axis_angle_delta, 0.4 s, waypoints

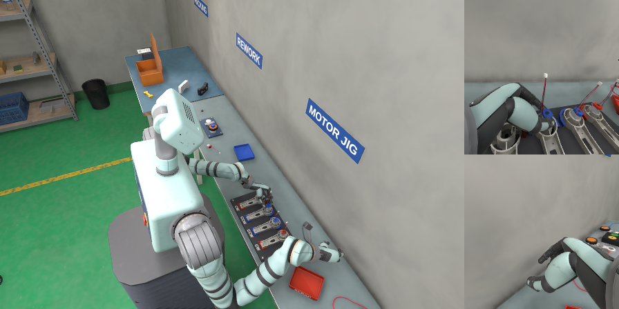R 493 -327 160, 67 41 -62, 51 -86 -1, 18, tips 13 18 104, 13 61 105, 6 37 62. L 418 -14 52, -7 -82 -57, -100 1 9, 8, tips 14 -25 105, 13 -52 106, 5 -37 54. Base. Camera -23 -620 1080, 29 65 -70, 91 -41 0

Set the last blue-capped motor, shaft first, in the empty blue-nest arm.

right position: 0.0 0.0 0.0; rotation: -0.99 -0.10 0.03 0.1; gripper: 1.8; thumb: 0.0 0.0 0.0; index: 0.0 0.0 0.0; middle: 0.0 0.1 -0.1
left position: -0.2 -0.1 -0.3; rotation: 0.11 -0.95 -0.31 6.7; gripper: 0.0; thumb: -0.1 -1.0 -0.3; index: 0.2 0.9 -0.3; middle: 0.0 0.0 0.0
base: 0.0 0.0 0.0
